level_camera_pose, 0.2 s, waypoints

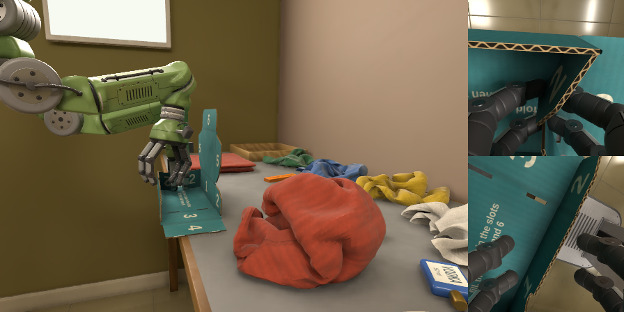R -178 165 675, -14 98 -14, -70 -20 -69, 55, tips 18 -36 147, 18 36 147, -18 35 146, -18 -36 146. L -171 224 823, 1 100 0, -32 1 95, 0, tips 18 7 145, 18 -6 145, -18 -6 146, -18 7 146. Base. Camera 241, 0 16 99, 100 0 0
R455541419486598486430480431055t500500500i500500500m500500500r500500500 L457556456501600500468501595000t500500500i500500500m500500500r500500500 B500500500

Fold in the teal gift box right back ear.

R457537416483598488422480441049t500503500i500496500m500496500r500504500 L456560456500600500468500595001t501480489i500529481m500533480r500469481
